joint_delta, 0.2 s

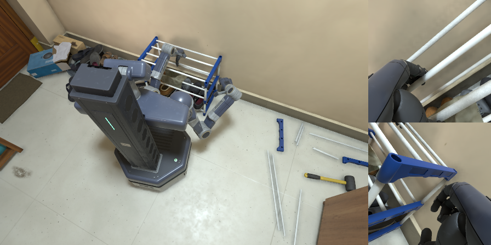R joints 68 26 -23 99 61 -89 -49, 458 -394 382, 31 13 -94, 87 37 34, 18, tips 17 24 107, 17 70 108, 6 44 74, -10 40 66, -21 39 60. L joints -40 59 24 62 -25 -78 2, 626 -66 413, 3 2 -100, -97 25 -2, 80, tips 15 -4 124, 20 -104 125, 4 -94 125, -13 -98 121, -28 -95 107. Torso joints 19. Base. Camera -487 -399 1586, 46 15 -88, 21 -98 -5

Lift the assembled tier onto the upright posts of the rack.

R500500500500500500500501t500500500i500500500m500500499l500500500 L500499500499500499499487t500497500i500501500m500500500r500500500l500500500 B500500500
